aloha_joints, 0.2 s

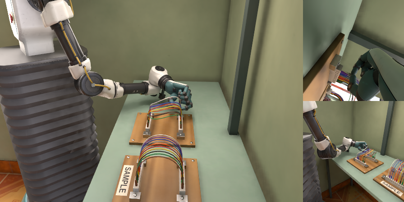R joints 9 13 73 -64 -86 19, 353 -508 57, -62 -73 -29, 77 -64 0, 0, tips 18 37 106, 19 51 108, 6 44 63, -11 43 56, -22 42 51. Torso joints 366. Base. Camera -227 -1154 513, 51 74 -44, 82 -57 -1
[0.156, 0.231, 1.267, -1.115, -1.498, 0.333, 0.00, 0.018, 0.037, 0.106, 0.019, 0.051, 0.108, 0.006, 0.044, 0.063, -0.011, 0.043, 0.056, -0.022, 0.042, 0.051, 0.366, 0.000, 0.000, 0.000]

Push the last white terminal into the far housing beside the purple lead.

[0.155, 0.231, 1.259, -1.114, -1.494, 0.343, 0.00, 0.020, 0.059, 0.090, 0.024, 0.029, 0.087, 0.006, 0.045, 0.063, -0.011, 0.043, 0.056, -0.021, 0.041, 0.052, 0.366, 0.000, 0.000, 0.000]
